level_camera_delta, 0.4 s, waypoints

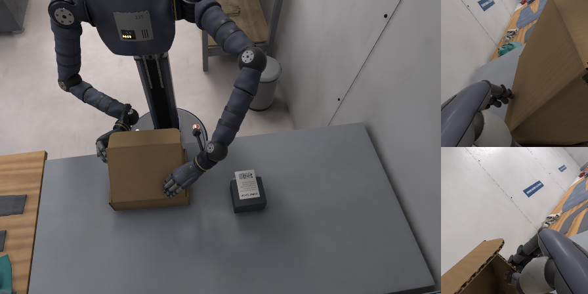R -385 1056 543, 29 2 -96, -92 -26 -28, 0, tips 15 37 124, 21 50 126, 4 49 125, -12 45 119, -27 49 109. L -125 1086 464, -21 98 -2, 85 19 49, 94, tips 15 7 125, 20 -102 125, 4 -101 125, -13 -102 122, -28 -101 104. Base. Camera 1196, 2 87 49, 100 -3 0

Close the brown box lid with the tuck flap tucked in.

R500502499501499502500t497511496i499491496m500500500r500500500l500500500 L500502500499500500499t500500500i501503501m500500500r500500500l500500500 B500500500
